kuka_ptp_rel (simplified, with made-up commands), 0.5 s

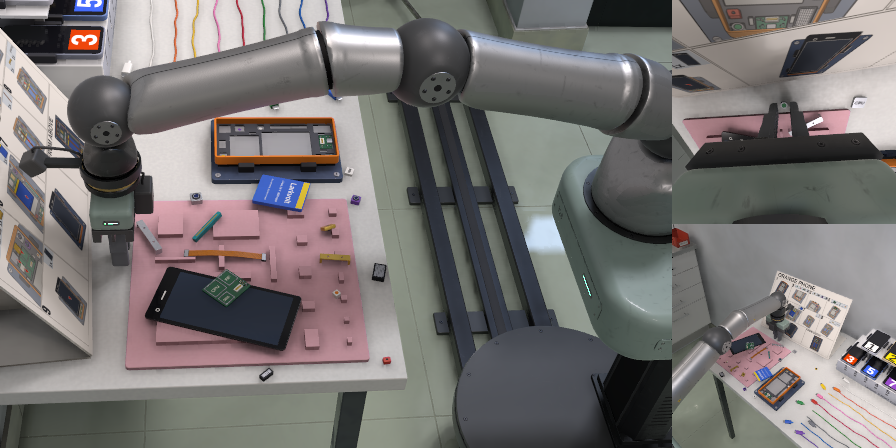R joints -7 67 1 34 -1 79 6, 761 87 17, 0 0 -100, 1 -100 0, 16. Torso joints 414. Camera 645 898 918, -13 -68 -72, -99 10 8

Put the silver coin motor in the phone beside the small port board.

PTP_REL {A1 -0.01, A2 -0.05, A3 -0.01, A4 1.42, A5 0.00, A6 -1.37, A7 0.03}
